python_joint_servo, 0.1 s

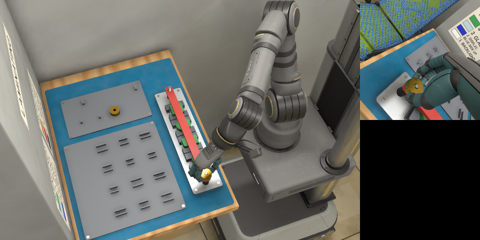R joints 98 32 141 127 -49 56 54, 366 146 881, -2 -1 -100, 99 15 -2, 23, tips 12 22 104, 20 58 104, 5 57 104. Torso joints 338. Base. Camera 614 655 1980, -18 -52 -83, -94 33 0
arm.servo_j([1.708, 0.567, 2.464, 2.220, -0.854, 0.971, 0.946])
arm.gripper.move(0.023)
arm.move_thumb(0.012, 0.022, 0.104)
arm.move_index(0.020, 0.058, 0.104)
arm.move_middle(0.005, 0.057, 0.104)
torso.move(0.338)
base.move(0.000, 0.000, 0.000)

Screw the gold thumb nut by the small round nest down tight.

arm.servo_j([1.581, 0.333, 2.439, 2.088, -0.883, 1.292, 1.612])
arm.gripper.move(0.008)
arm.move_thumb(0.014, 0.035, 0.100)
arm.move_index(0.019, 0.052, 0.103)
arm.move_middle(0.005, 0.051, 0.102)
